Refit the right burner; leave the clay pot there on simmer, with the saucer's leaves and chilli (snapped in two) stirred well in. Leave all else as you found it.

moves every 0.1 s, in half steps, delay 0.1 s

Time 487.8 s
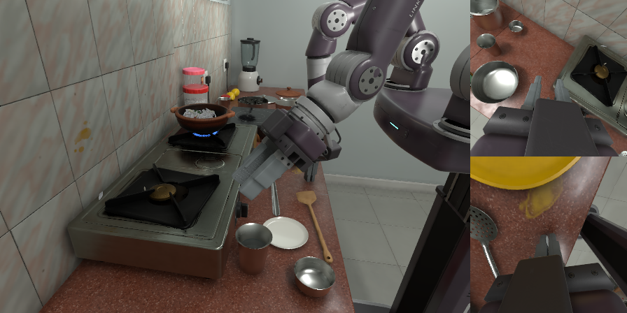C527 R569629463500600500598500519007e567501462 L504561342432571482475500597030e576459361

R502490500
R502488500
hold
hold
hold
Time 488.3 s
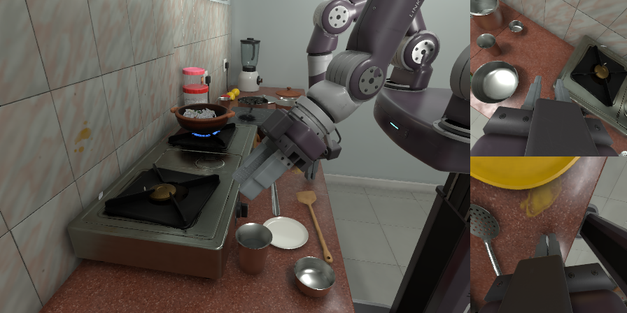C527 R569627463500600500598500519007e568499462 L504561342432571482475500597030e576459361

hold
hold
hold
hold
hold
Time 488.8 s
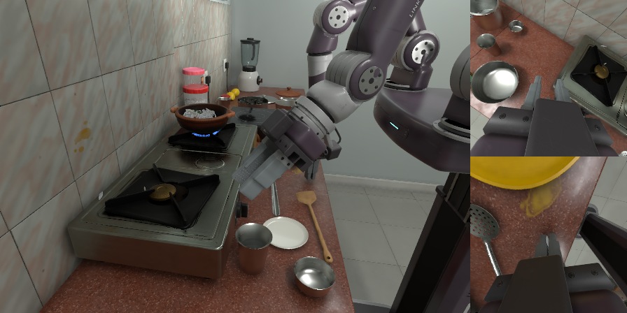C527 R570627463500600500598500519007e568499462 L504561342432571482475500597030e576459361

hold
hold
hold
hold
hold
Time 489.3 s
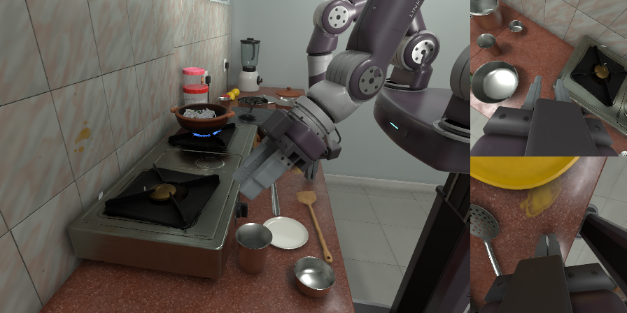C527 R570627463500600500598500519007e568499462 L504561342432571482475500597030e576459361

hold
hold
hold
hold
hold
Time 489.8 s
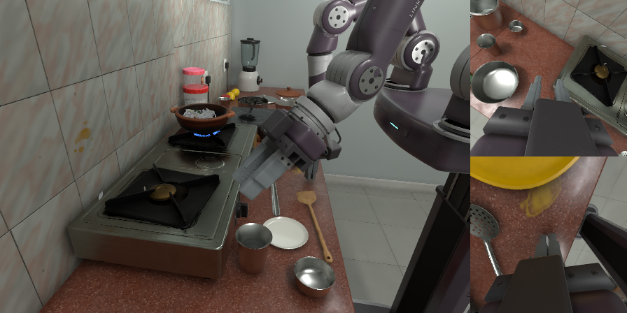C527 R570627463500600500598500519007e568499462 L504561342432571482475500597030e576459361

hold
hold
hold
hold
hold
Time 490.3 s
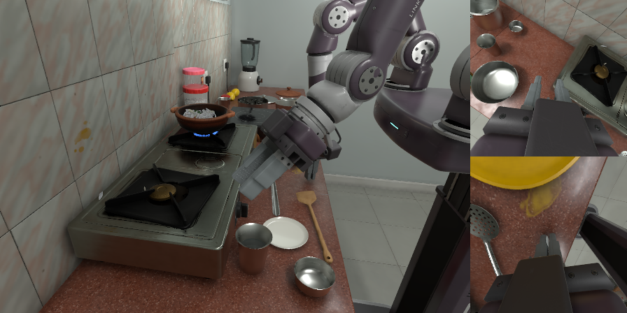C527 R570627463500600500598500519007e568499462 L504561342432571482475500597030e576459361

hold
hold
hold
hold
hold
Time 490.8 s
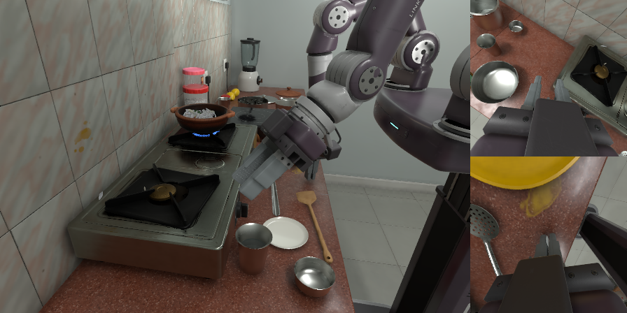C527 R570627463500600500598500519007e568499462 L504561342432571482475500597030e576459361

hold
hold
hold
hold
hold
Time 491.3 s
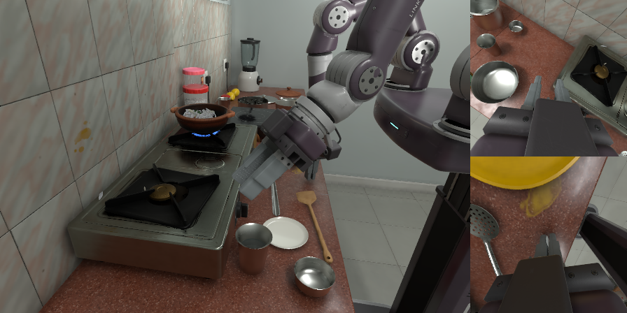C527 R570627463500600500598500519007e568499462 L504561342432571482475500597030e576459361

hold
hold
hold
hold
hold
